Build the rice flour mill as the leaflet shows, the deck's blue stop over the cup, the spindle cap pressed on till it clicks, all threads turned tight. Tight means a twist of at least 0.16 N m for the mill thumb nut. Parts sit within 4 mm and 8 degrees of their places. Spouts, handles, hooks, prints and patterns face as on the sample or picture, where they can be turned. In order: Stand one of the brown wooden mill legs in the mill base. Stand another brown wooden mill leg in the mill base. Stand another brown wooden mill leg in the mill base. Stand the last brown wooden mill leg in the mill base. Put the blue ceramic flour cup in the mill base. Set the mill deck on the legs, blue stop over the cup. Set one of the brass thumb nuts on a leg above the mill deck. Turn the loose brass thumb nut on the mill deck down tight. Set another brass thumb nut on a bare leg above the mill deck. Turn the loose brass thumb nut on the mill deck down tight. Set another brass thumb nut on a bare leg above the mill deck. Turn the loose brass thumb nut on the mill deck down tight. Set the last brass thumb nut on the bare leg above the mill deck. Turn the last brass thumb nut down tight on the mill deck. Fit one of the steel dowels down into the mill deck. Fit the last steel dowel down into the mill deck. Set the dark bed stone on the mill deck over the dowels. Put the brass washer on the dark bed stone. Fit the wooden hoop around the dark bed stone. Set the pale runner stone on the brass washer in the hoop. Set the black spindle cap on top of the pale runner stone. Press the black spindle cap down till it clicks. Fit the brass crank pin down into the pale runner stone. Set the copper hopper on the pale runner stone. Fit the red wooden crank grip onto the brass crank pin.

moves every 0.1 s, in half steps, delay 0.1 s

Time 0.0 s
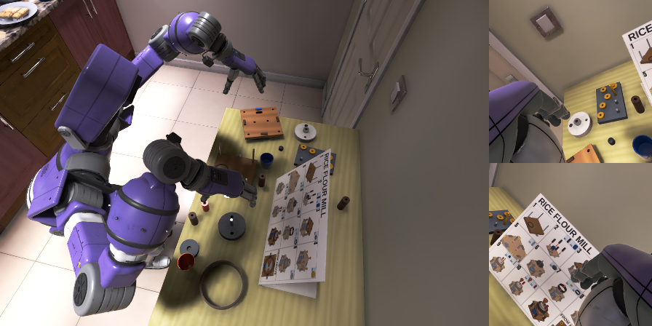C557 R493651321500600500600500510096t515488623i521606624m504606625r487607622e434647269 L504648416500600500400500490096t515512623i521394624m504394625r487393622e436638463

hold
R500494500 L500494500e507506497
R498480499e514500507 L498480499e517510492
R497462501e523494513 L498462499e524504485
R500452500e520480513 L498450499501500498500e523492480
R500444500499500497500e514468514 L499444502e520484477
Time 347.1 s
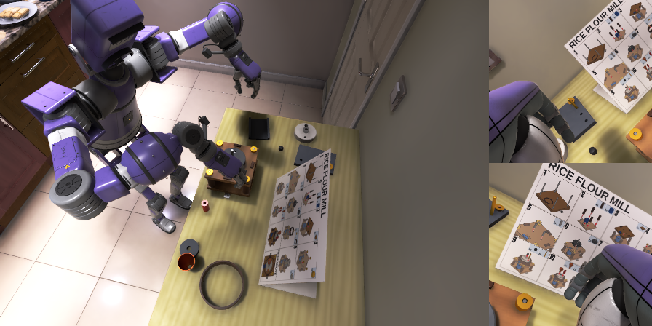C557 R494687351504600506591499458035t515523625i521573625m504573625r487572622e406643316 L506658424499600500411499546021t515478624i515428625m507456574r490460566e486639505

R498530398499524502500t501509498i500494499m500497499r500495500
R501530395496524502500t500501500i500497500m500498500e473508487
R498530398496524502500t500502500i500496500m500496500r500497500
R500528396499524502500t500498500i500499500m500499500
R500530396499524502500t501516496i500491498m501496499
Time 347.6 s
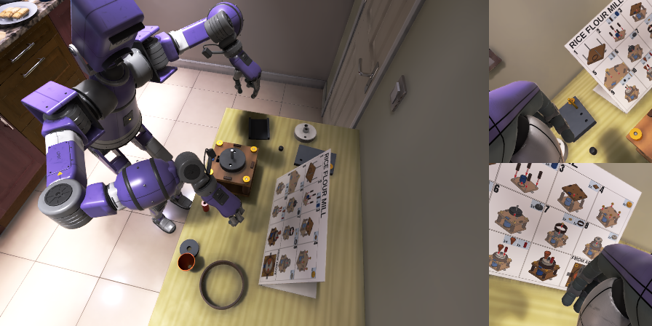C557 R493694327503600505581500441026t515527624i521567625m504568625r487567622e401646313 L506658424499600500411499546021t515478624i515428625m507456574r490460566e486638505

R500528399497524501500t500501500i500499500m500498500
R498530398496524502500t500506499i500496500m500498500e498510499
R500530396496524502500t499493502i500503501m500500501e503506502
R500528399497522501500
R500530396497524501500
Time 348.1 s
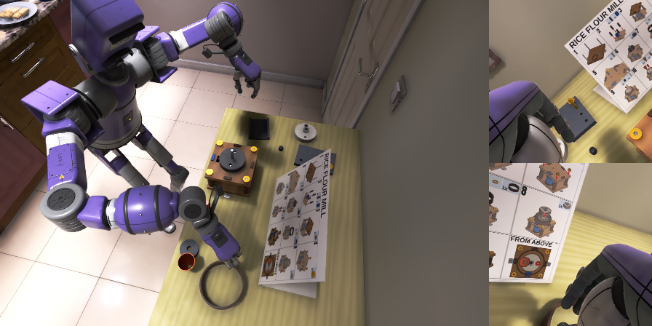C557 R493703296502600502565501424021t515530624i521565625m504566625r487567622e400650313 L506658424499600500411499546021t515478624i515428625m507456574r490460566e486638505

R500532399499524502500
R501528402499522502500i500501500
R500524413497520501500
R500522425497518501500
R502516446497512501500
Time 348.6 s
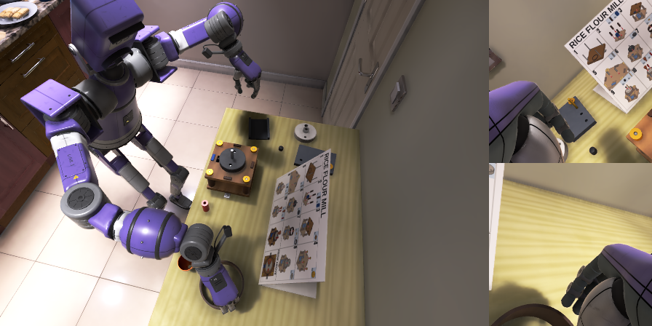C557 R492710273501600502550501413024t515528624i521566625m504566626r487567622e407655316 L506658424499600501411499546021t515478624i515428625m507456574r490460566e486638505

R502510465497508501500
R501504484
hold
hold
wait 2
R501510498
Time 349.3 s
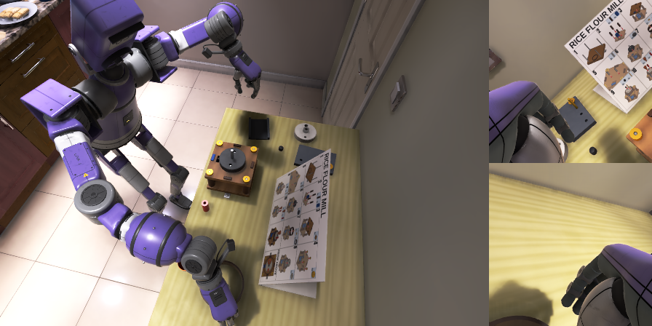C557 R493712267500600500545500411024t515528624i521566625m504566626r487567622e412657319 L506658424499600501411499546021t515478624i515428625m507456574r490460566e486638505

R501520498
R501534498
R500542500
R500542500
R500536500
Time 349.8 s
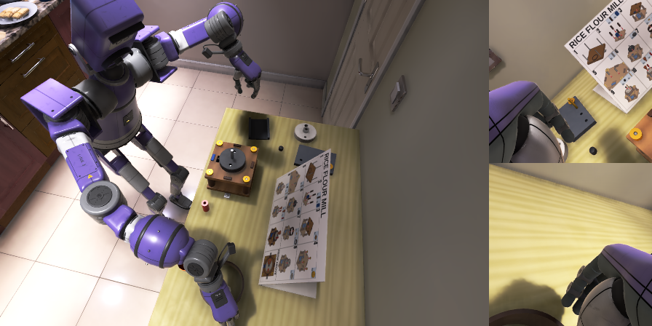C557 R493719266500600500545500411024t515528624i521566625m504566626r487567622e414660320 L506658424499600501411499546021t515478624i515428625m507456574r490460566e486638505

R502528501
R500516500
hold
hold
hold
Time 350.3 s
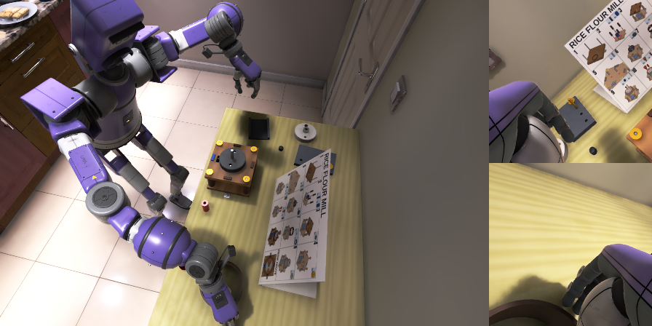C557 R493724266500600500545500411024t515528624i521566625m504566626r487567622e415663322 L506658424499600501411499546021t515478624i515428625m507456574r490460566e486638505

Rt500505500i500495500m500495500r500495500
hold
Rt500505500i500495500m500494500r500494500
Rt500504500i500495500m500494500r500494500
Rt500504500i500495500m500494500r500494500
Rt500504500i500495500m500494500r500494500
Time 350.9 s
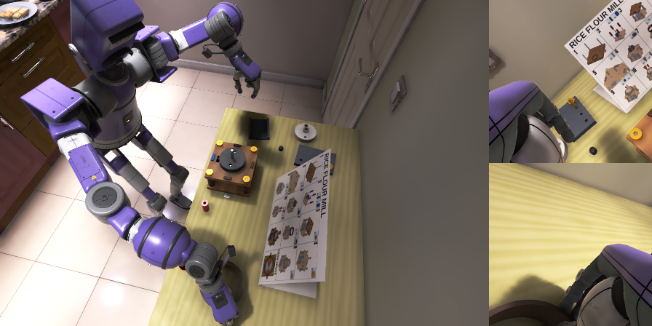C557 R493724266500600500545500411010t515534624i521559626m504558626r487559622e415663322 L506658424499600501411499546021t515478624i515428625m507456574r490460566e486638505

Rt500505500i500495500m500494500r500494500
Rt500505500i500494500m500495500r500495500
Rt500502500i500498500m500499500r500496500
Rt501512496i499493497m500497498r500496500
Rt503523490i499488494m500494496
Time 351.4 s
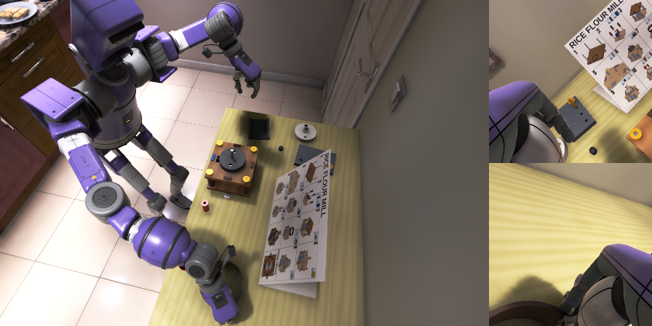C557 R493724266500600500545500411000t515538625i521554626m504552626r487550622e415663322 L506658424499600501411499546021t515478624i515428625m507456574r490460566e486638505

Rt504530484i499482491m501491494
Rt504528486m501491495
Rt504528486i501481491m501490495r500498500
Rt503528487i503481492
hold
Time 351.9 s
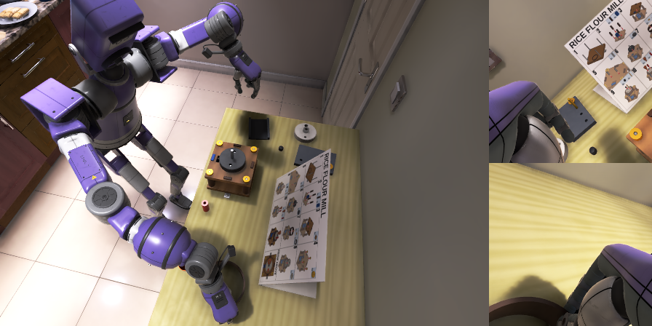C557 R493724266500600500545500411000t516541624i517554625m504552625r487548622e415663322 L506658424499600501411499546021t515478624i515428625m507456574r490460566e486638505

hold
R500486500t500528486i497482492
R502472501e497478493
R502452501
R498436503499500502500t501530485i493486493r502494496
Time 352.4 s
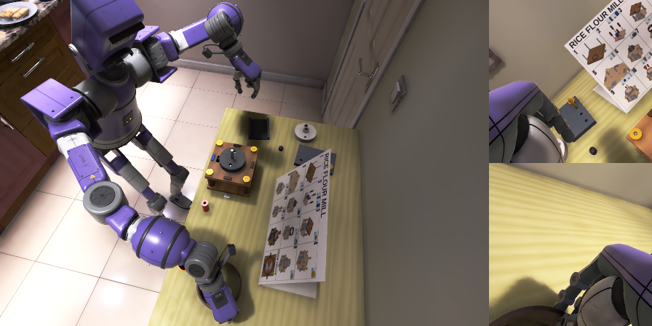C557 R493719267500600500545500411000t516539624i527551625m505552625r487548623e414660320 L506658424499600501411499546021t515478624i515428625m507456574r490460566e486639505

R493416510500496500500
R486408522500490500500
R473414540502486501500i493485492r501496498
R463424559502484501500
R456436569502484501500e428462471
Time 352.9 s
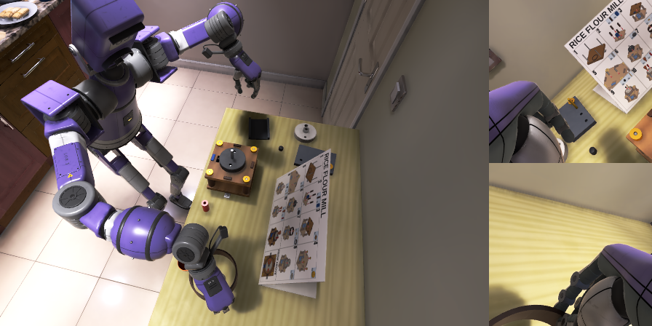C557 R489699273500600500552500414000t516539624i526552625m505552625r488546621e405651315 L506658424499600500411499546021t515478624i515428625m507456574r490460566e486638505

R453440574502484501500
R454446575502484501500i493484492
R453446577502484501500
R454444575502484501500
R453444574502482501500t504530485r500499500
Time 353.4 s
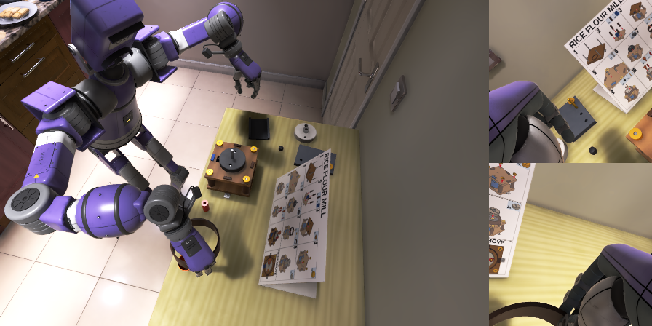C557 R477683292501600499564499423000t514539624i520554625m505551625r488544620e387644309 L506658424499600501411499546021t515478624i515428625m507456574r490460566e486638505

R454444575502482501500e459478497 Le500502500
R454444575503484502500e464472500
R454444575503484502500e468478501
R454442575502484501500e473482501
R454448575501484503500e479480503
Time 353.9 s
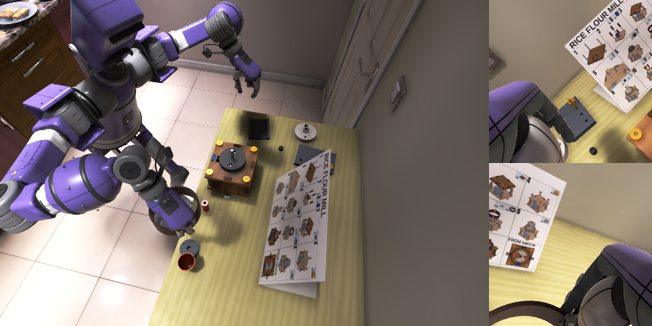C557 R465668312501600500575499433000t514539624i519554625m505551625r488544621e375638308 L506658424499600501411499546021t515478624i515428625m507456574r490460566e486638505

R456444574502484501500
R461450565503486502500
R466460554503488502500
R476470539502490501500
R484480528502494501500m500492496r500501500
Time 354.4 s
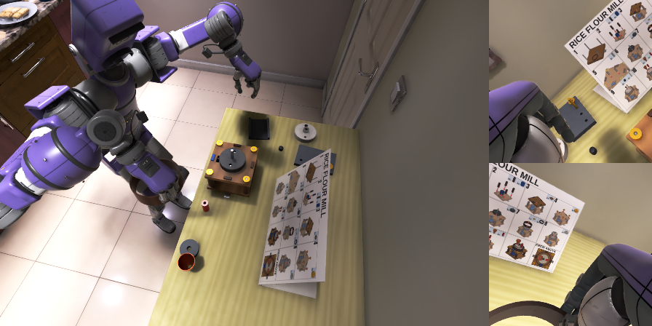C557 R454656329500600500582499443000t514539624i519554625m505551625r488544621e371633309 L506658424499600501411499546021t515478624i515428625m507456574r490460566e486638505

R493488514
hold
hold
Rt505530485r501498499
B500500499
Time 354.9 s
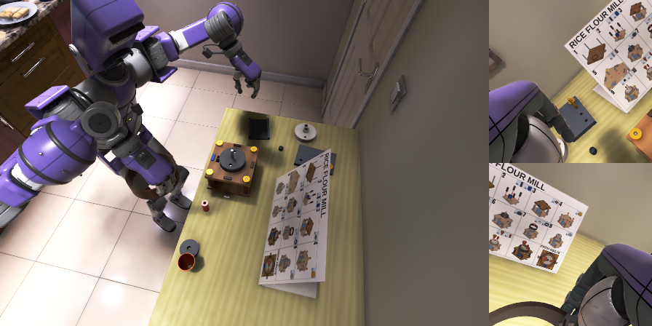C557 R453654332500600500583500445000t514539624i519554625m504551625r488545621e371632309 L506658424499600501411499546021t515478624i515428625m507456574r490460566e486638505

B500502493
B500507481
B500512467
B500517453
B500520443
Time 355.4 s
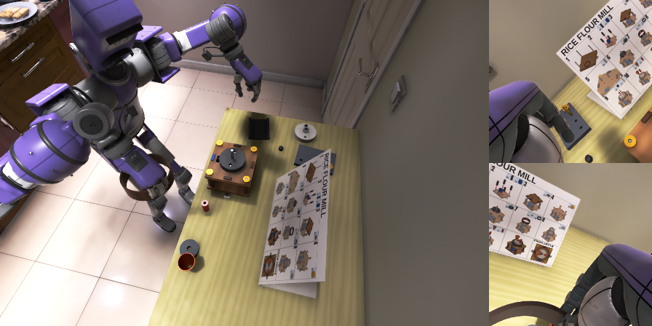C557 R446654329500600500578500437000t514539624i519554625m504551625r488545620e362632314 L507658417499600501415499553021t515478624i515428625m507456574r490460566e494638499

B500523434
B501526427
B501527425
R502500501 B501527423
B501525426
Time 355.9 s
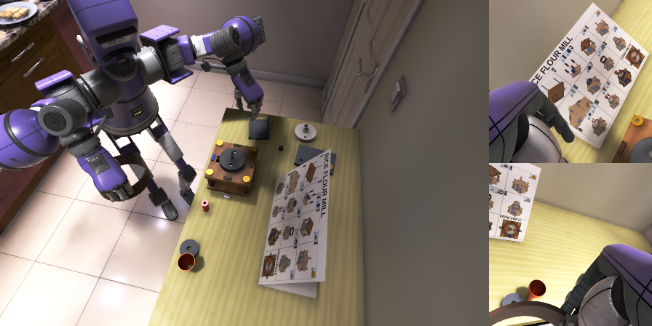C557 R426654327500600500561500421000t514539624i519554625m504551625r488545620e343632330 L506658397499600501430499572021t515478624i515428625m507456574r490460566e511638483

B501524429
B501522436
B500519446
B500515458
B500510471
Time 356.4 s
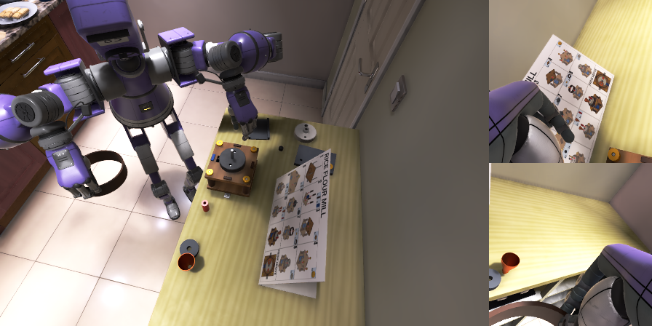C557 R405654329500600500540500408000t514539624i519554625m504551625r488545620e324632355 L500658378500600501450499587021t515478624i515428625m507456574r490460566e527638457

B500505485
hold
Rt506530485m500493497r500499500
hold
hold
